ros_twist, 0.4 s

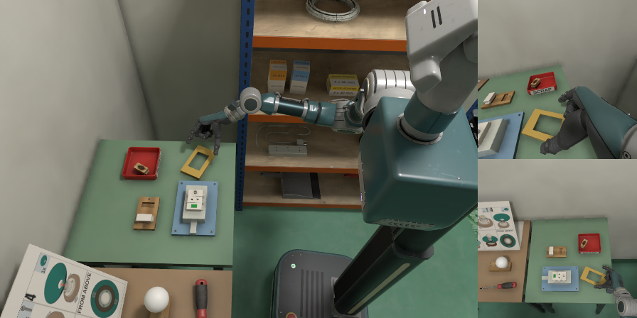R 527 -252 64, 22 66 -72, 95 -32 -1, 62, tips 15 -6 124, 15 99 126, 6 43 74, -10 40 66, -21 39 59. Camera 332 455 992, 6 -58 -81, -99 -13 2

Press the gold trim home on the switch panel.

twist: {linear: {x: 0.017, y: 0.055, z: -0.078}, angular: {x: -0.38, y: 0.12, z: 0.00}}
gripper: {position: 0.062}
thumb: {thumb_x: 0.000, thumb_y: 0.000, thumb_z: 0.000}
index: {index_x: 0.000, index_y: 0.000, index_z: 0.000}
middle: {middle_x: 0.000, middle_y: 0.000, middle_z: 0.000}
ring: {ring_x: 0.000, ring_y: 0.000, ring_z: 0.000}
little: {little_x: 0.000, little_y: 0.000, little_z: 0.000}
